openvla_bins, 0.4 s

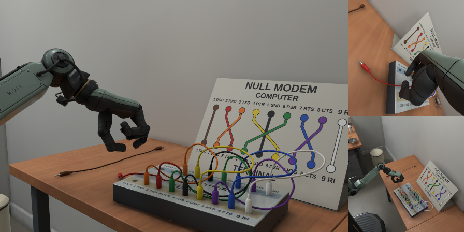R -105 85 840, 29 95 -8, 86 -23 45, 7, tips 22 38 129, 24 75 131, 8 52 89, -13 48 80. Base. Camera 326, 0 -99 -17

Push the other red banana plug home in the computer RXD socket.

111 142 159 186 152 177 15 128 128 128 128 128 128 128 128 128 128 128 128 128 128 128
